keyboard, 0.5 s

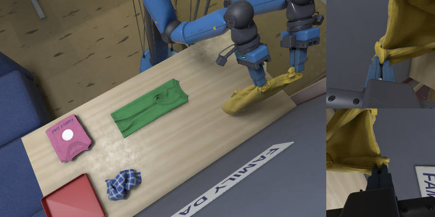R 317 546 259, 50 65 -58, 22 -74 -64, 5. L 452 547 310, 24 64 -73, -22 77 60, 7. Base. Camera 993, 0 96 29, 100 0 0

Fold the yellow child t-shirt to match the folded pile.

R> d11 f1 s24 k4 q3 j4 x5 L> d2 f1 s7 k1 q7 j2 x1
